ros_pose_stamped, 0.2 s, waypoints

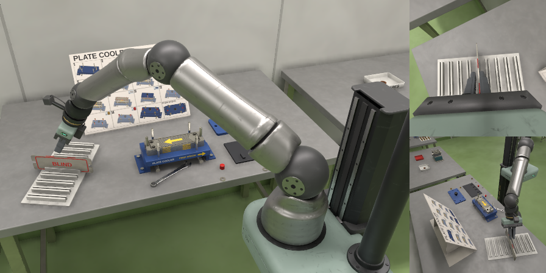R 563 -539 106, 46 -20 -87, -39 -92 1, 8. Camera 461 558 856, -27 -77 -57, -95 32 2
pose: {position: {x: 0.5626, y: -0.5394, z: 0.1064}, orientation: {x: 0.948, y: -0.189, z: 0.252, w: 0.053}}
gripper: {position: 0.0081}

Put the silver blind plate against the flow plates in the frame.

pose: {position: {x: 0.5609, y: -0.5442, z: 0.0764}, orientation: {x: 0.947, y: -0.190, z: 0.253, w: 0.056}}
gripper: {position: 0.0161}
